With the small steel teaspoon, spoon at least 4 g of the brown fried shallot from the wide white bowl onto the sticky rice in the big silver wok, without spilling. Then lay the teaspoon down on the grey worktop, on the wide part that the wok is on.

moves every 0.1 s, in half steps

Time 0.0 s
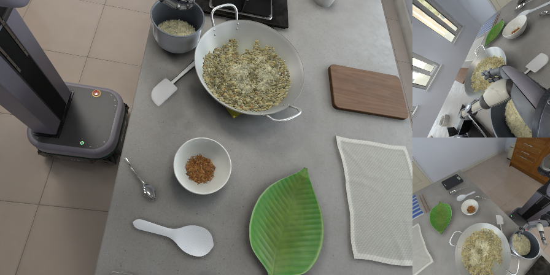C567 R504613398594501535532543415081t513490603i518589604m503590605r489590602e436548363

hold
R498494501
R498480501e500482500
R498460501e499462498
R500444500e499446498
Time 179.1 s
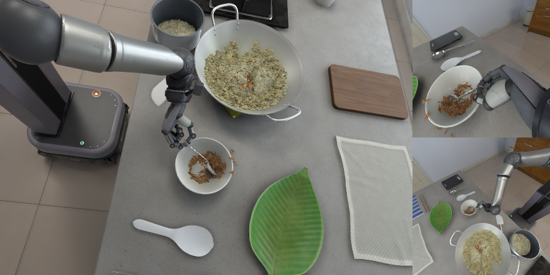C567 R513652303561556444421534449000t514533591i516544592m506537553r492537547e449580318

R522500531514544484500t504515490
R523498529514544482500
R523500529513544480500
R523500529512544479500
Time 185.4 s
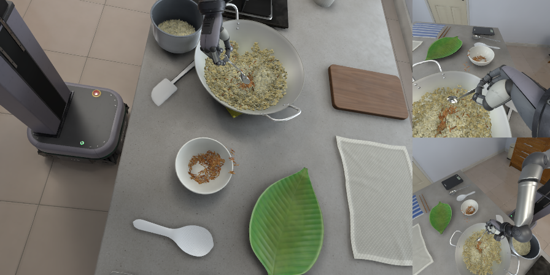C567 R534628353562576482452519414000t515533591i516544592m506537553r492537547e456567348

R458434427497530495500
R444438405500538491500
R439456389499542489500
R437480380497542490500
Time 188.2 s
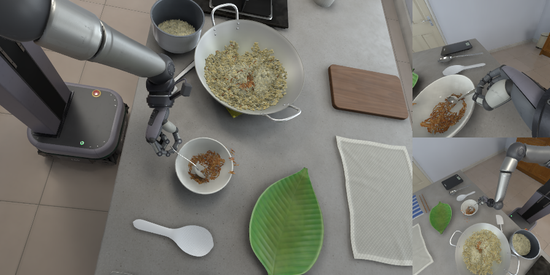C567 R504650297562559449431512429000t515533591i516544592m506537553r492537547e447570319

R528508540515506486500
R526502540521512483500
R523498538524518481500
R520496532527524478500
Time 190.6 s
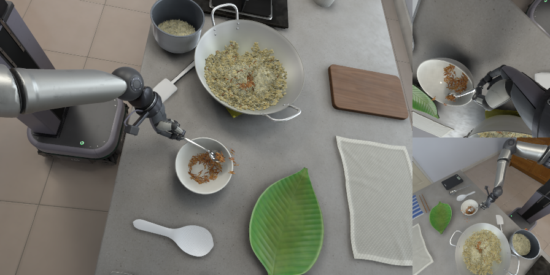C567 R509652308591523466481597515000t515533591i516544592m506537553r492537547e420579292

R489488496502504454500
R492482497495504458500
R494478496491502464500
R496480497490502476500
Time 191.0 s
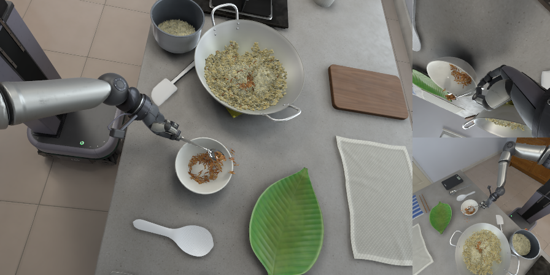C567 R508649307593502463504599514000t515533591i516544592m506537553r492537547e415585290

hold
hold
hold
hold
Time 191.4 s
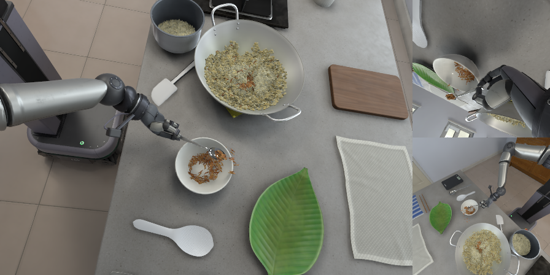C567 R508647306593495463509599512000t515533591i516544592m506537553r492537547e414586289

hold
hold
hold
R501500502
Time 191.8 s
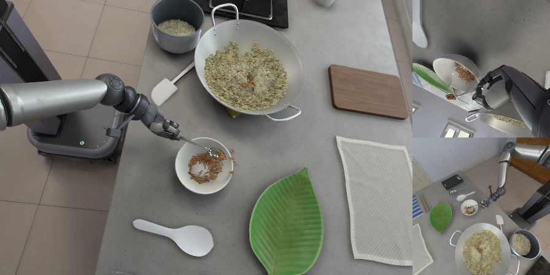C567 R508647306593495463509599512000t515533591i516544592m506537553r492537547e414586289

hold
hold
hold
hold
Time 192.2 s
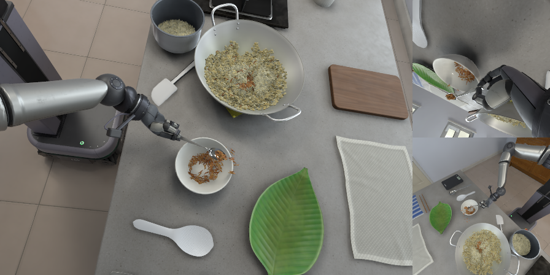C567 R508648306593495463509599512000t515533591i516544592m506537553r492537547e414586289

hold
hold
hold
hold
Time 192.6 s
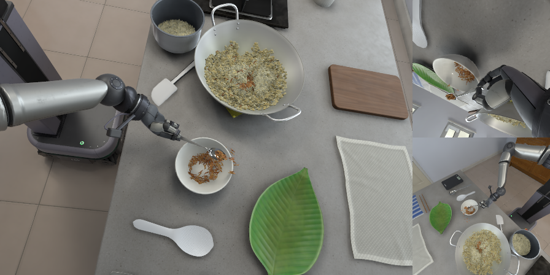C567 R508648306593495463509599512000t515533591i516544592m506537553r492537547e414586289

hold
hold
hold
hold
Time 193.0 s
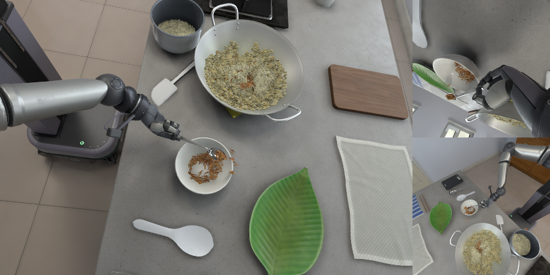C567 R508648306593495463509599512000t515533591i516544592m506537553r492537547e414586289

hold
hold
hold
hold
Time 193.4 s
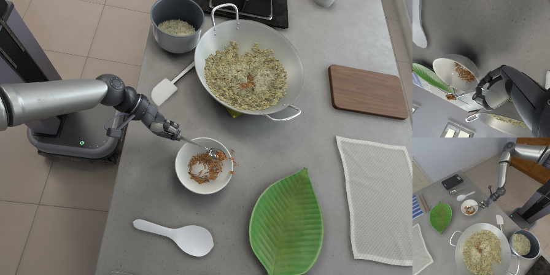C567 R508648306593495463509599512000t515533591i516544592m506537553r492537547e414586289

hold
hold
hold
hold
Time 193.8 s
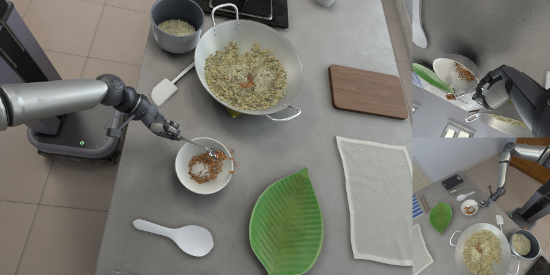C567 R508648306593495463509599512000t515533591i516544592m506537553r492537547e414586289

hold
hold
hold
hold
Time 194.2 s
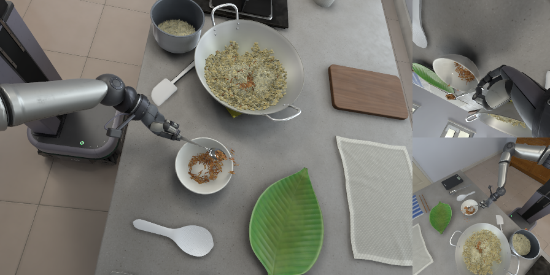C567 R508648306593495463509599512000t515533591i516544592m506537553r492537547e414586289

hold
hold
hold
hold
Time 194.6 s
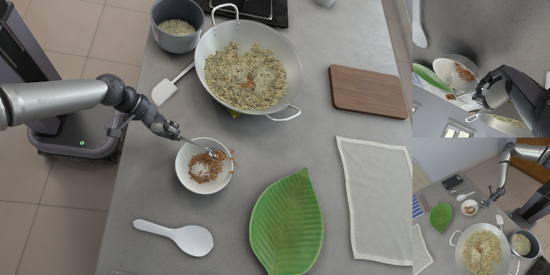C567 R508648306593495463509599512000t515533591i516544592m506537553r492537547e414586289

hold
hold
hold
hold
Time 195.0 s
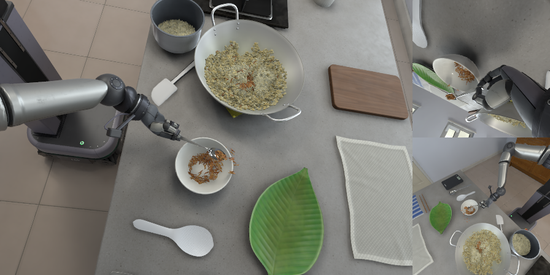C567 R508648306593495463509599512000t515533591i516544592m506537553r492537547e414586289

hold
hold
hold
hold
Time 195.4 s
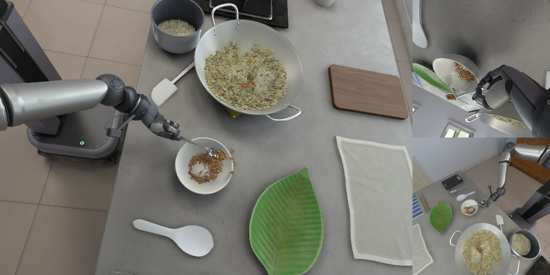C567 R508648306593495463509599512000t515533591i516544592m506537553r492537547e414586289

hold
hold
hold
hold
